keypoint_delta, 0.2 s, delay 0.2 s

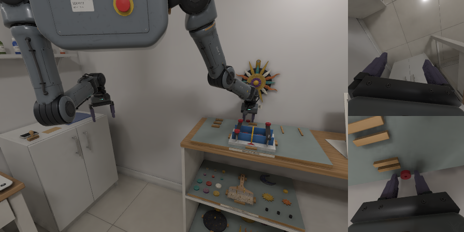R 485 417 1067, 18 91 37, -90 0 44, 43. L -407 307 896, 0 100 0, -82 0 -57, 94. Base. Camera 456, -1 33 94, 100 4 0

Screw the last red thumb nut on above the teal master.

R500499500462500519538500482 B500500500
